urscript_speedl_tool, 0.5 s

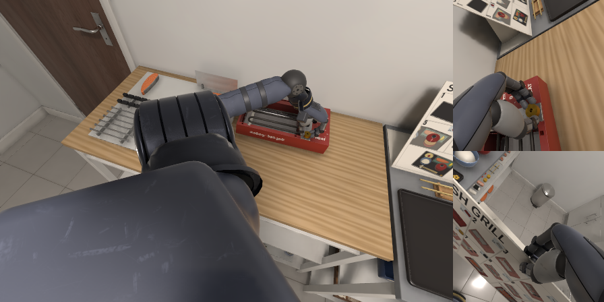R 462 311 -319, -19 98 8, 89 21 -40, 0, tips 15 39 124, 21 53 125, 4 50 126, -13 47 121, -27 50 109. L 287 560 453, 0 100 0, -100 0 4, 17, tips 15 -31 124, 23 -63 125, 6 -63 125, -10 -42 57, -22 -41 51. Base. Head 73 56. Camera 646, 0 83 56, 100 0 0

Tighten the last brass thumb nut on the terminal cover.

speedl(in_tool([0.000, 0.000, 0.000, 0.00, 0.00, 0.00]), a=5) # right
rq_move(255) # right
set_thumb([0.000, 0.001, -0.002]) # right
set_index([0.000, 0.000, 0.000]) # right
set_middle([0.000, 0.000, 0.000]) # right
set_ring([0.001, 0.003, 0.001]) # right
set_little([0.000, 0.000, 0.000]) # right
speedl(in_tool([0.000, 0.001, -0.001, 0.00, -0.01, 1.39]), a=5) # left
rq_move(247) # left
set_thumb([-0.002, 0.017, 0.006]) # left
set_index([0.001, -0.008, 0.002]) # left
set_middle([0.000, -0.009, 0.003]) # left
set_ring([0.001, -0.003, -0.002]) # left
set_little([0.000, 0.000, 0.000]) # left
set_base([0.000, 0.000, 0.000])
set_head([0.00, 0.00])
